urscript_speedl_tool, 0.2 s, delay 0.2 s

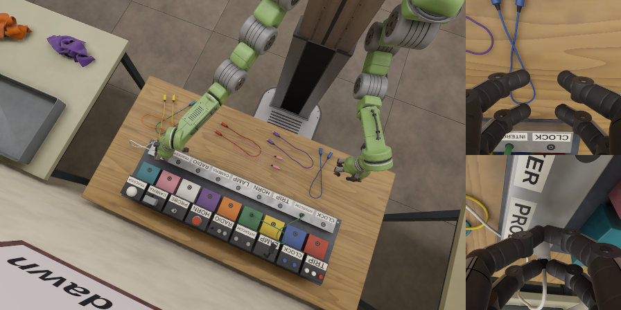R -326 1165 310, -46 89 3, -6 0 -100, 0, tips 18 -4 146, 18 5 146, -18 10 145, -18 -9 145. L 454 1073 200, 0 100 0, 92 0 -40, 24, tips 18 20 147, 18 -20 147, -18 -20 147, -18 20 147. Base. Camera 1237, 0 97 25, 100 0 0

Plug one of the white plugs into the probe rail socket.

speedl(in_tool([0.016, -0.001, 0.027, 0.00, 0.00, 0.00]), a=5) # right
rq_move(255) # right
set_thumb([0.000, 0.000, 0.000]) # right
set_index([0.000, 0.000, 0.000]) # right
set_middle([0.000, 0.000, 0.000]) # right
set_ring([0.000, 0.000, 0.000]) # right
speedl(in_tool([0.000, 0.000, 0.000, 0.00, 0.00, 0.00]), a=5) # left
rq_move(206) # left
set_thumb([0.000, 0.000, 0.000]) # left
set_index([0.000, 0.000, 0.000]) # left
set_middle([0.000, 0.000, 0.000]) # left
set_ring([0.000, 0.000, 0.000]) # left
set_base([0.000, 0.000, 0.00])
